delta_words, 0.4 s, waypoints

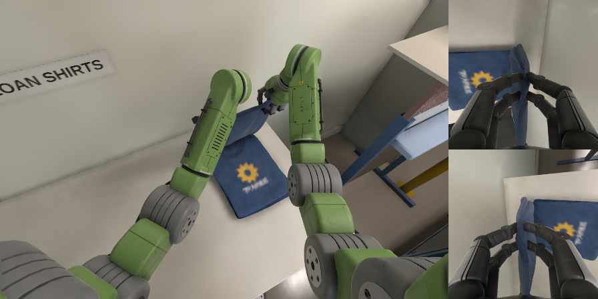R 155 563 580, -18 92 35, 42 39 -82, 2, tips 18 -11 145, 18 7 143, -18 10 144, -18 -10 145. L -30 563 486, -18 92 35, -42 -39 82, 0, tips 19 10 145, 18 -6 144, -18 -8 144, -18 9 145. Base. Head 0 56. Camera 872, 0 83 56, 100 0 0

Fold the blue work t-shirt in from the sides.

R right 15 down 30 near 31 tipnear 2 tipright 1 close 2t501522489i500473484m500470482r500532480 L right 16 down 30 near 32 tipnear 2 tipright 1 close 1t499478488i500528482m500529481r500469482 B500500500 E499500
